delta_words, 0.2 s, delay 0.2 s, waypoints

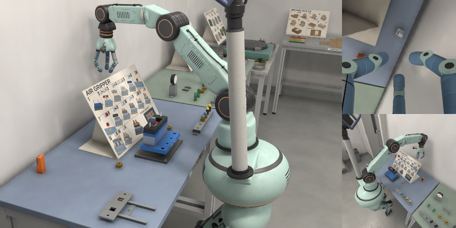R -284 511 1630, -5 100 3, -87 -6 49, 34, tips 0 -25 147, 21 13 146, -22 13 147. Base. Camera 768, 1 41 91, 100 -3 0

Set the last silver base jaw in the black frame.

R left 10 down 100 away 20 ccw 2t500500500i500500500m500500500 B499500500
